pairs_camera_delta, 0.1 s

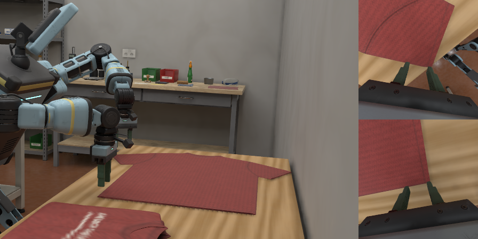R -241 196 1480, -5 99 16, -17 15 -97, 45. L -245 107 1995, -5 99 16, -92 1 -38, 45. Base. Camera 492, 5 -99 -16

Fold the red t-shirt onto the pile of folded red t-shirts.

R: position x=-1 y=+16 z=+3 | L: position x=-1 y=+15 z=+4 rotation rx=+0.0 ry=+0.0 rz=-0.1 | base forward=+0 left=+0 turn_left=+0.0
